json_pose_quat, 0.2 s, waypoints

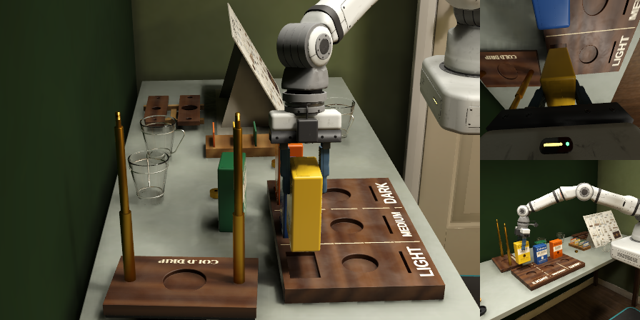R 485 643 178, -2 21 -98, -100 -8 0, 48. Base. Camera 533 1732 685, 5 -92 -39, -100 -5 -1
{"arm": {"position": [0.485, 0.643, 0.178], "rotation": [0.070, -0.732, 0.674, 0.078], "gripper": 0.048}, "base": [0.000, 0.000, 0.000]}

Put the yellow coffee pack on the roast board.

{"arm": {"position": [0.487, 0.641, 0.159], "rotation": [0.071, -0.730, 0.675, 0.078], "gripper": 0.040}}
